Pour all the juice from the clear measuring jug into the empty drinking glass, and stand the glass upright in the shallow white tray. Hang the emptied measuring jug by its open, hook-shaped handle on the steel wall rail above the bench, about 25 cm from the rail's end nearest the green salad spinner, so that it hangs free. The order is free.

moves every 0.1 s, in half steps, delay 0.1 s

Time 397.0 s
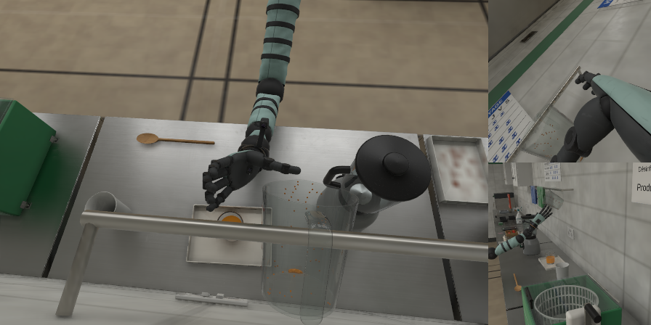C566 R501606289552440438415456471096t515462607i529632604m505633605r481633601l455625581e512686399

hold
hold
hold
hold
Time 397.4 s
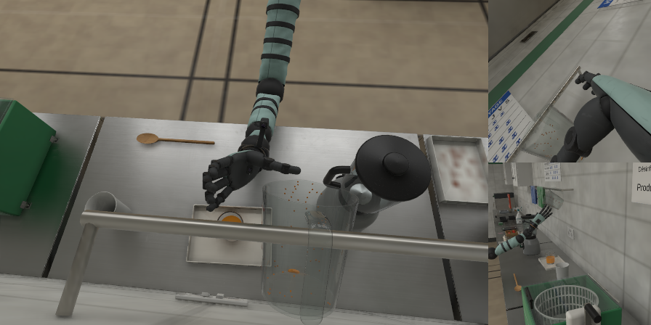C566 R501606289552440438415456471096t515462607i529632604m505633605r481633601l455625581e512686399

hold
hold
hold
hold
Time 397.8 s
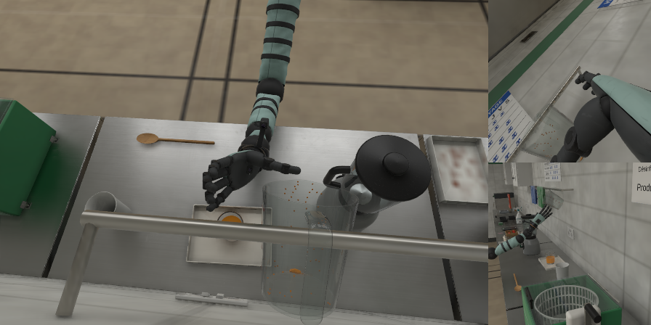C566 R501606289552440438415456471096t515462607i529632604m505633605r481633601l455625581e512686399

hold
hold
hold
hold
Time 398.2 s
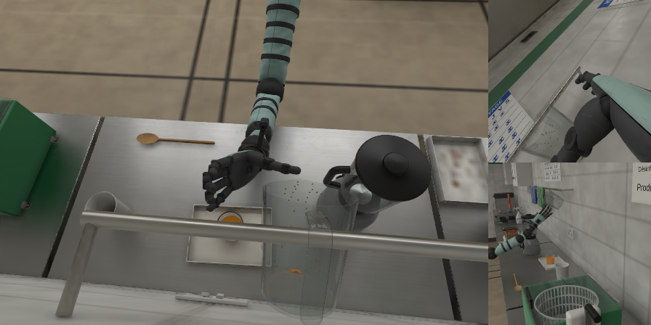C566 R501606289552440438415456471096t515462607i529632604m505633605r481633601l455625581e512686399

hold
hold
hold
hold
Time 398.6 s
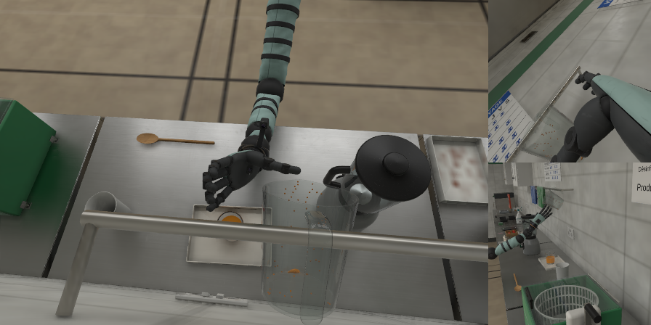C566 R501606289552440438415456471096t515462607i529632604m505633605r481633601l455625581e512686399

hold
hold
hold
hold
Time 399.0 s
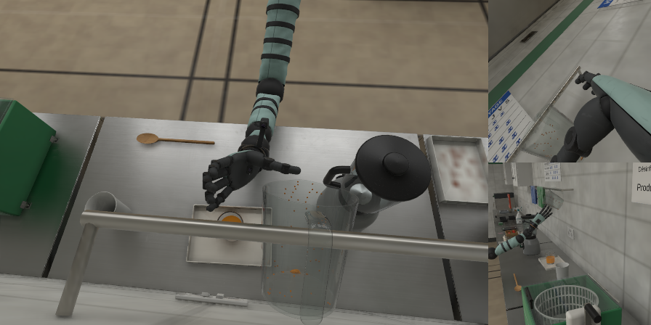C566 R501606289552440438415456471096t515462607i529632604m505633605r481633601l455625581e512686399

hold
hold
hold
hold
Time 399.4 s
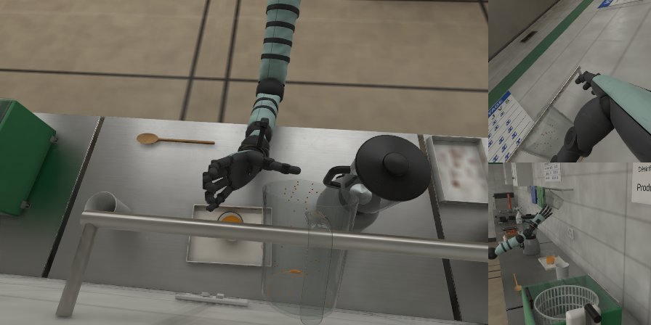C566 R501606289552440438415456471096t515462607i529632604m505633605r481633601l455625581e512686399

hold
hold
hold
hold
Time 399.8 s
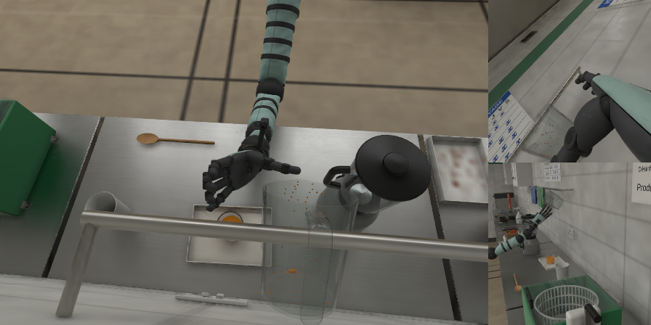C566 R501606289552440438415456471096t515462607i529632604m505633605r481633601l455625581e512686399

hold
